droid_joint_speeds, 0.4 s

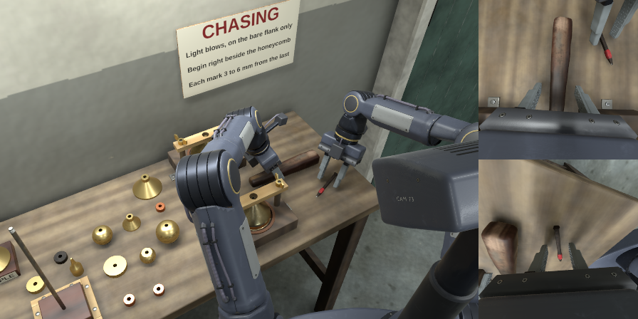R joints 0 42 22 74 -11 83 -110, 491 -77 21, -28 30 -91, -72 -69 0, 40. L joints -13 31 -1 86 3 54 118, 536 74 37, 14 -40 -90, -94 -33 0, 64. Torso joints 280. Base. Camera -223 281 869, 69 -10 -72, -14 -99 1

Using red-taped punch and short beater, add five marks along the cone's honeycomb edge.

[0.00, 0.00, 0.00, 0.04, 0.00, -0.04, 0.00, 0.64, 0.00, 0.08, 0.00, 0.02, 0.01, -0.11, -0.01, 0.42, 0.000, 0.000, 0.000, 0.000]
